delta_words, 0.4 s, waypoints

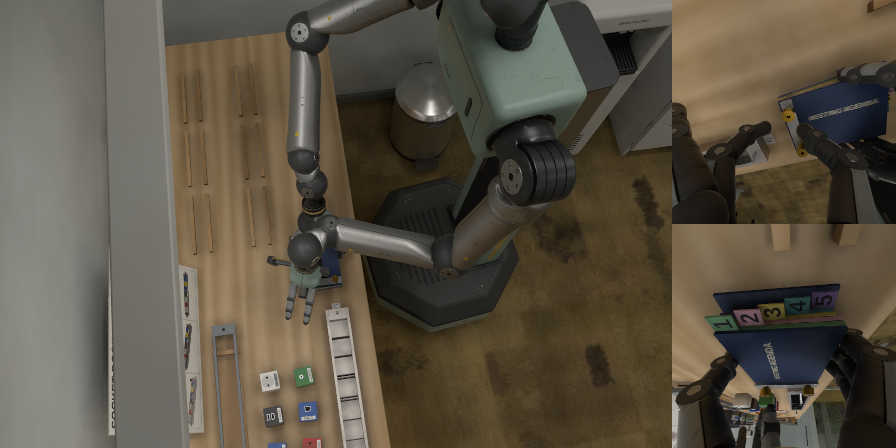R -58 1728 539, 4 89 -45, 99 3 15, 99, tips 0 -60 145, 23 54 146, 0 57 146, -23 56 146. L -78 1674 439, 0 100 -4, 27 4 96, 28, tips 0 24 145, 23 -102 129, 0 -22 146, -23 -103 129. Base. Camera 1758, -1 94 33, 100 1 0

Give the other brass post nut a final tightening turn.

R right 2 down 3 near 1 tipright 1 close 15t500527501i500490501m500486501r500483501 L down 1 away 3 ccw 10 close 1t500500500i500501501m500500500r500500500 B500500500
